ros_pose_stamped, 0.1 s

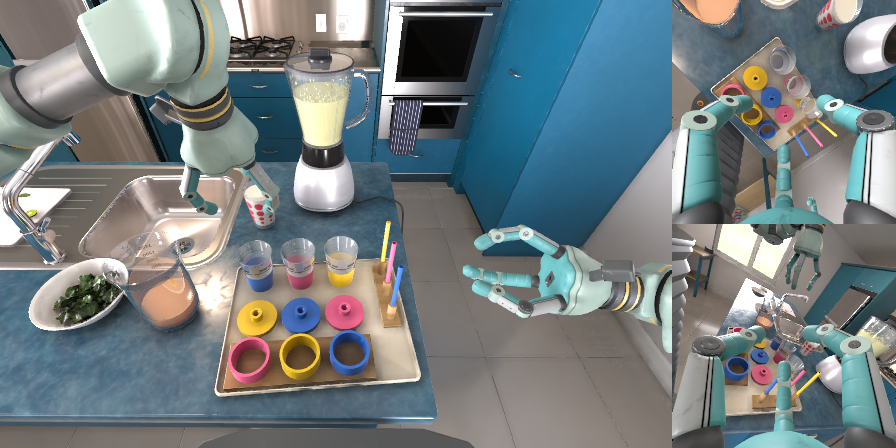R 393 -203 293, 21 98 0, 98 -21 0, 50, tips 0 -33 147, 29 16 146, -29 17 147. L 494 141 346, 27 0 -96, 96 0 27, 81, tips 0 49 147, 41 -24 147, -42 -24 147. Base. Head 0 43. Camera 108 -2 644, 73 0 -68, 0 -100 0
right_pose: {position: {x: 0.3930, y: -0.2029, z: 0.2930}, orientation: {x: -0.549, y: -0.446, z: -0.549, w: 0.445}}
right_gripper: {position: 0.0502}
right_thumb: {thumb_x: 0.0000, thumb_y: -0.0328, thumb_z: 0.1466}
right_index: {index_x: 0.0286, index_y: 0.0164, index_z: 0.1465}
right_middle: {middle_x: -0.0289, middle_y: 0.0169, middle_z: 0.1466}
left_pose: {position: {x: 0.4935, y: 0.1414, z: 0.3465}, orientation: {x: 0.699, y: 0.702, z: 0.098, w: 0.098}}
left_gripper: {position: 0.0807}
left_thumb: {thumb_x: 0.0000, thumb_y: 0.0493, thumb_z: 0.1467}
left_index: {index_x: 0.0413, index_y: -0.0239, index_z: 0.1471}
left_middle: {middle_x: -0.0416, middle_y: -0.0241, middle_z: 0.1471}
base: {forward: 0.0000, left: 0.0000, turn_left: 0.000}
head: {pan: 0.001, tilt: 0.750}

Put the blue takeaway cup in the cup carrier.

right_pose: {position: {x: 0.3935, y: -0.2026, z: 0.2930}, orientation: {x: -0.550, y: -0.446, z: -0.549, w: 0.445}}
right_gripper: {position: 0.0503}
right_thumb: {thumb_x: 0.0000, thumb_y: -0.0335, thumb_z: 0.1464}
right_index: {index_x: 0.0292, index_y: 0.0170, index_z: 0.1467}
right_middle: {middle_x: -0.0290, middle_y: 0.0171, middle_z: 0.1461}
left_pose: {position: {x: 0.5348, y: 0.1599, z: 0.2809}, orientation: {x: 0.707, y: 0.704, z: 0.053, w: 0.053}}
left_gripper: {position: 0.0955}
left_thumb: {thumb_x: 0.0000, thumb_y: 0.0558, thumb_z: 0.1464}
left_index: {index_x: 0.0481, index_y: -0.0280, index_z: 0.1468}
left_middle: {middle_x: -0.0481, middle_y: -0.0281, middle_z: 0.1467}
base: {forward: 0.0000, left: -0.0001, turn_left: 0.000}
